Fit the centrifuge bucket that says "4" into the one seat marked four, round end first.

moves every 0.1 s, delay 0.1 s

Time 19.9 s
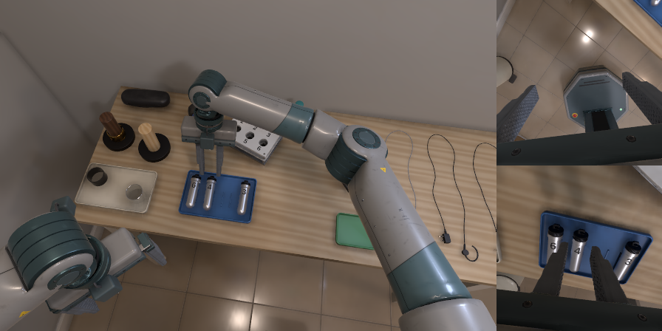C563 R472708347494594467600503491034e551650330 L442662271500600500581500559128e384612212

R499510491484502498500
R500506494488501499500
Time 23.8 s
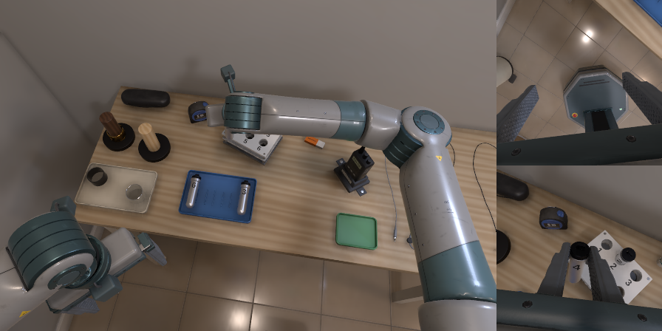C563 R485683384482576562598506521028e583639333 L442662271500600500581500559128e384612212

R509503508523496502500
R507504504521496502500
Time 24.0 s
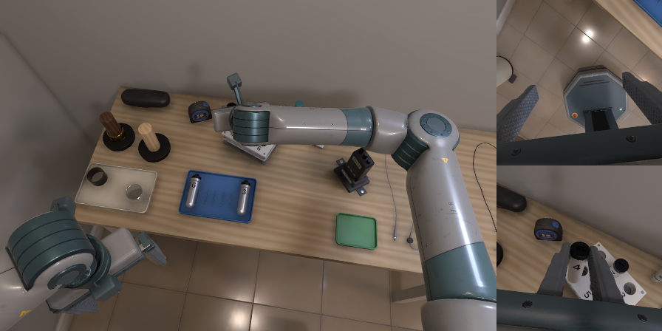C563 R487684387479567571597504524028e587641332 L442662271500600500581500559128e384612212

R505504500516497501500
R503503498512498501500
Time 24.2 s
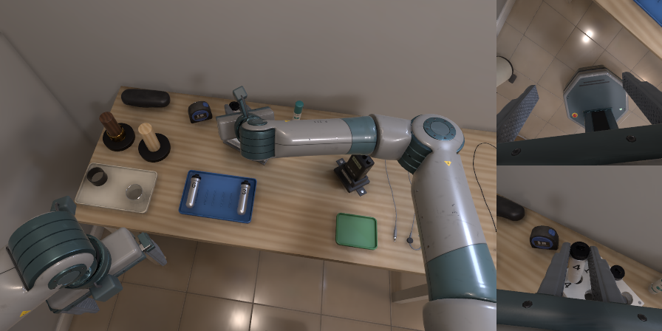C563 R488685387477557579596502527028e589644331 L442662271500600500581500559128e384612212

hold
hold
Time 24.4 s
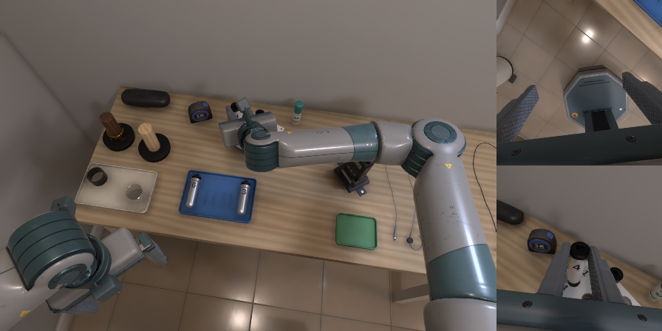C563 R489685387476552582596501528028e590645331 L443662271500600500581500559128e384612212

hold
hold
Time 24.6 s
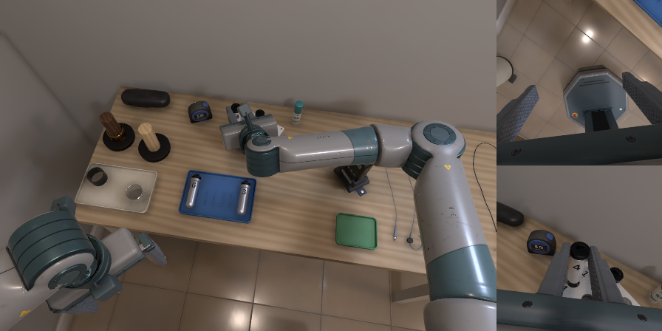C563 R489686387476551582596501528028e590646331 L442662271500600500581500559128e384612212

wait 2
R499498498501500500500
hold
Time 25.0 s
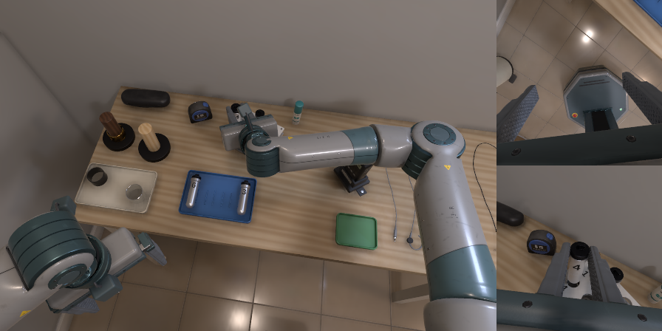C563 R489686387476551583596501528028e590646331 L442662271500600500581500559128e384612212

hold
R500498498
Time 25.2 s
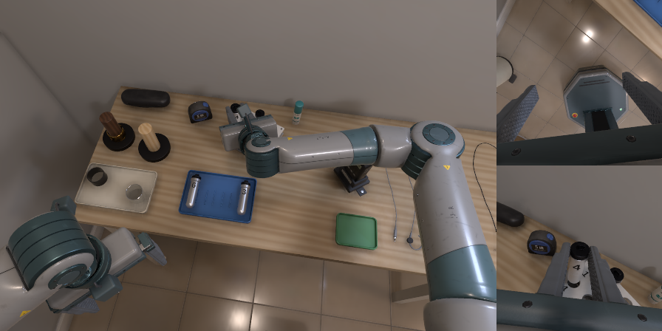C563 R489686387476550583596500528028e590646331 L442662271500600500581500559128e384612212

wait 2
R501502499
R501507500
